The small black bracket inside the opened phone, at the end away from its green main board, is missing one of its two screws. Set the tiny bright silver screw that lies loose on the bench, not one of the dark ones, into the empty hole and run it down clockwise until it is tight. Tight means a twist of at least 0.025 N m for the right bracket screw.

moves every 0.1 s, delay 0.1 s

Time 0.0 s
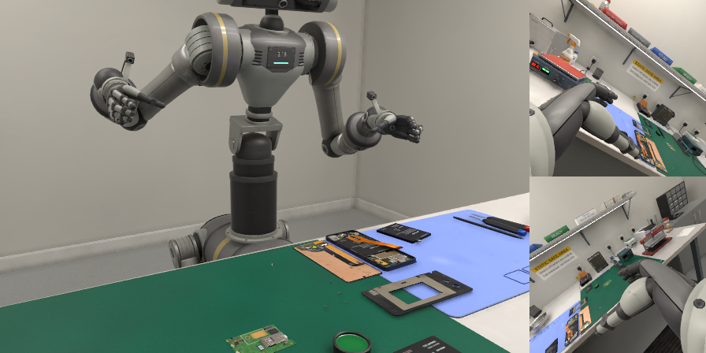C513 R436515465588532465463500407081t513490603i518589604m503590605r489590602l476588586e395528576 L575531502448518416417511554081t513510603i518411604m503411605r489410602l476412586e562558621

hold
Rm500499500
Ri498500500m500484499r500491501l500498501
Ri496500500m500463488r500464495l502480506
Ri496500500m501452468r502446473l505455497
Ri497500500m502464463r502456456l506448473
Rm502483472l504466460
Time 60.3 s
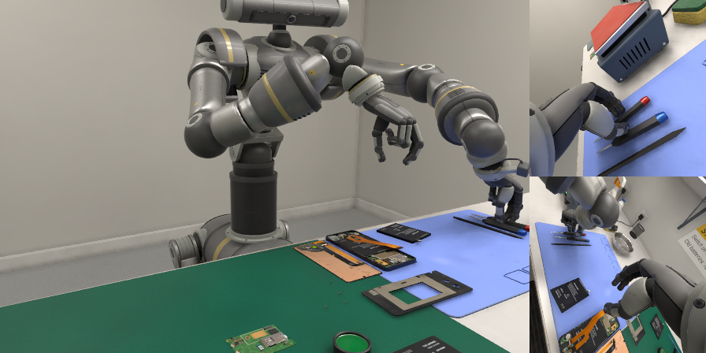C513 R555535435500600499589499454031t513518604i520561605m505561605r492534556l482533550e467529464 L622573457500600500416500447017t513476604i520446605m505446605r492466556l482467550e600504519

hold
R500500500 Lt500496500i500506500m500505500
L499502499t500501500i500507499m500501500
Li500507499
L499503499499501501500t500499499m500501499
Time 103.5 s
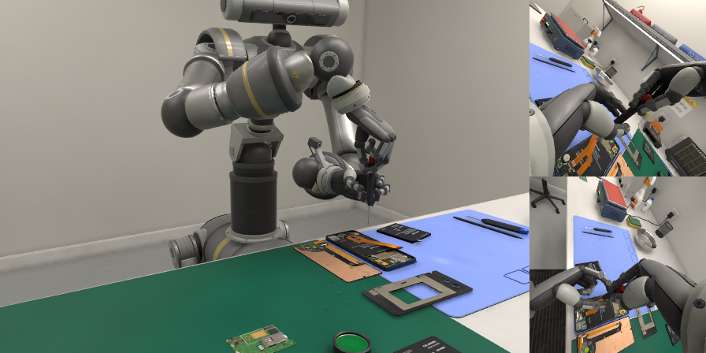C513 R543540433488598513596515477000t510536603i520546607m503538603r491536547l482535543e457518459 L544549434496500400400500504017t513476604i520448606m505446605r492466556l482467550e560565544

Lt500496500m500505500
Lt500496500i499501499m500505500
Lt500501500m500505500
Lt500497499i499505498m500501499
Lt501490497i499509498m500504498r500500499l500500499
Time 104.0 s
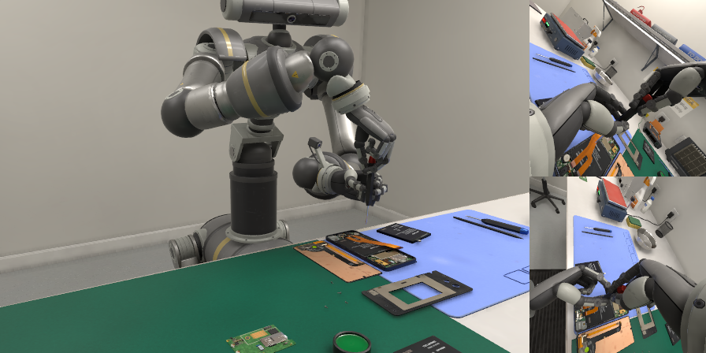C513 R543540433488598513596515477000t510536603i520546606m503538603r491536547l482535543e457518459 L544549434496500400400500504009t513473605i520451606m506452606r492466556l482467550e560565544

Lt501483494i498511497m499506496r500500497l501500498
Lt502481493i498511496m499508496
Li497511496l501500498
Lr500500498l501500498
Lr500500498
Lr500500498l500500498
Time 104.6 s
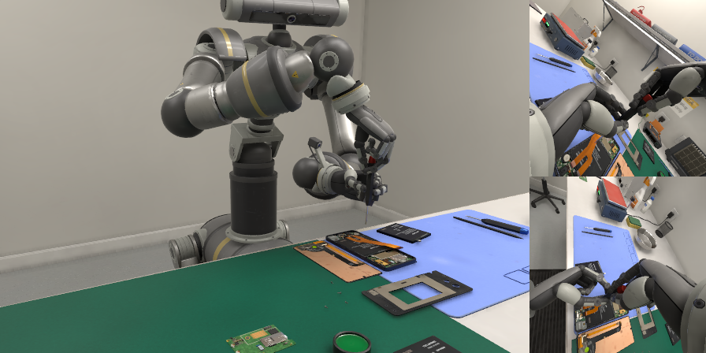C513 R543540433488598513596515477000t510536603i520546606m503538603r491536547l482535543e457518459 L544549434496500400400500504006t513472604i520453606m505453605r492466553l483467548e560565544

hold
Li498512495r500500498l500500498
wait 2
Lt501483494i498511496r500499498l500499499
hold
Rt499514494i498489496
Rt500506498i499495499m501498499
Rt500499500i499500500m500501500 Lr499499499l500499499
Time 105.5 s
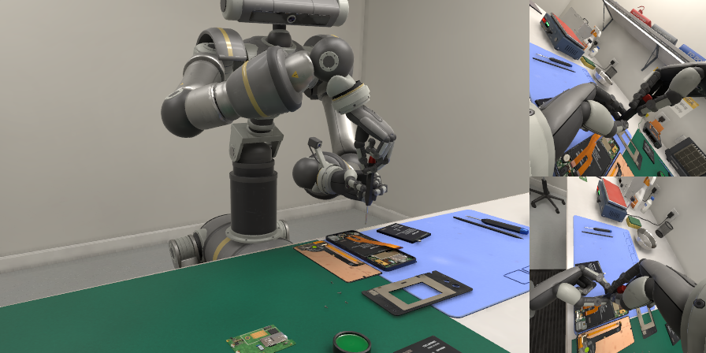C513 R543540433488598513596515477000t510536603i521546606m503538603r491536547l482535543e457518459 L544549434496500400400500504006t513472604i520453606m505453605r492466548l482466544e560565544

Ri499501500
hold
Rt499499499i499500499m499502500
Rt499497500i499503499m499505501r500500501l500500501
Rt500493501i500507499m499511502r500499503
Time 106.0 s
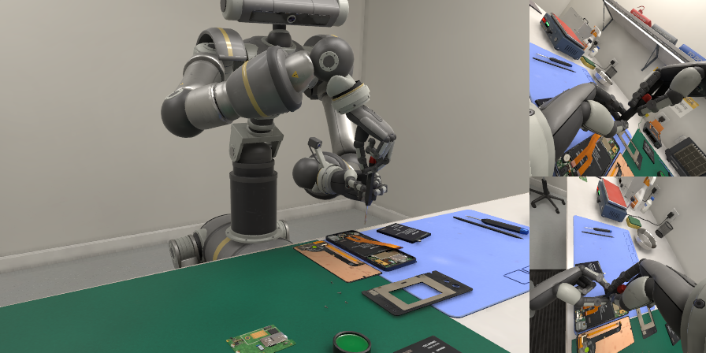C513 R543540433488598513596515477000t512534603i521548607m502539603r491536547l482535543e457518459 L544549434496500400400500504006t513472604i520453606m505453605r491465547l482465543e560565544

Rt500489501i500510498m501518502l500498505
Rt501489501i499511498m503521502r500499505
Rt501493500i498508498m504519501r500499504l500499502
Rt501497500m506516501r500500503l501500501 Lt498483494i498514495m500506497r500499499
Ri497499499m506514502r500500502l501500501
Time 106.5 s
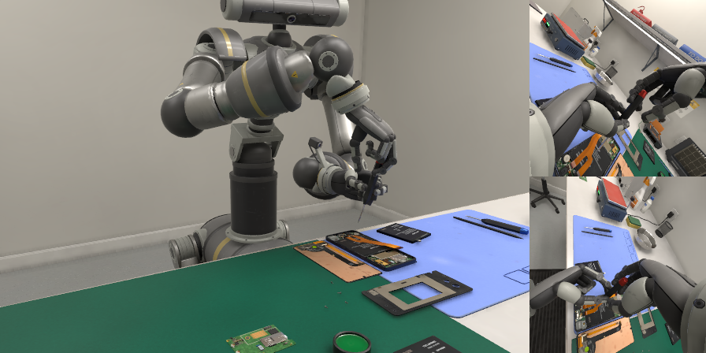C513 R542540433487598513596515477023t512523604i521562605m503555603r491534552l481533548e457518459 L544549434497500400400500503006t515471604i520450607m505454605r491465547l482465543e560565544

Ri497496500m506512503r500500502l501499502 Lt496485494i497514495
R502500501501500500500i497494500m506510503l500500501
Ri500495501m499496501l500500501 Lt500484494m499509495
Rm496491500r500500501l500500501
Ri501498501m496491500 Lt505483494m499510495
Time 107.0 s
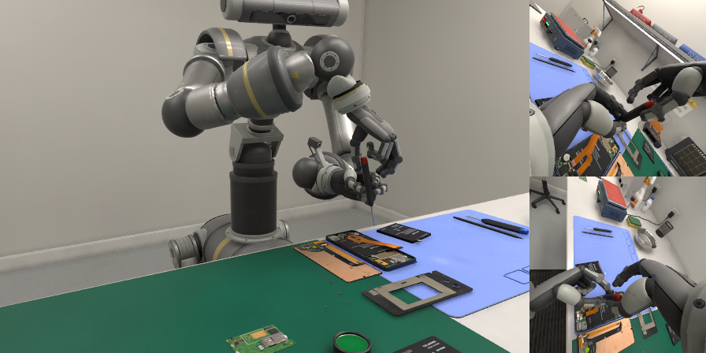C513 R543540433487598514596516477028t512522604i519559604m509567605r491534555l482533549e457517459 L544549434496500400400500504006t509471604i520455606m506452606r491464547l482465543e559565544

Rm498494500
R500499500498497498500
R500499500495493495500
R500499500494491494500
R500500500494491494500
